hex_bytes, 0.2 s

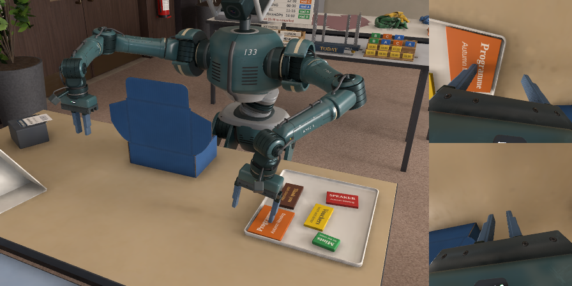R -435 576 1251, -1 100 0, -92 -1 40, 26. L 101 676 941, -15 99 5, -88 -16 44, 97. Base. Camera 709, 0 45 89, 100 1 0

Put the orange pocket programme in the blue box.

800800800800800800C3F7F87987F38008008001DE800800800
